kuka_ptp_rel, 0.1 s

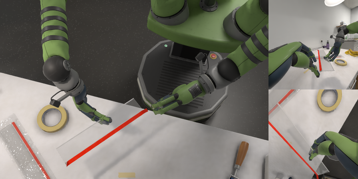R joints 55 55 71 87 134 -68 -59, 684 -275 144, 20 89 -40, -10 -39 -92, 0, tips 15 37 146, 23 49 144, 6 50 144. L joints -19 33 4 122 -25 -36 23, 598 -116 190, 22 -66 -72, -81 29 -50, 35, tips 15 -16 147, 23 -66 144, 6 -66 143. Torso joints 411. Camera 962 -113 990, -44 -11 -89, -26 96 1

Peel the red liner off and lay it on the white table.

L: PTP_REL {A1 -0.29, A2 1.39, A3 -0.15, A4 -0.42, A5 0.59, A6 -1.23, A7 -0.72}
L: GRIP(29.6)
L: SET_thumb({thumb_x 0.0, thumb_y -2.7, thumb_z 0.5})
L: SET_index({index_x 0.0, index_y 1.1, index_z -0.5})
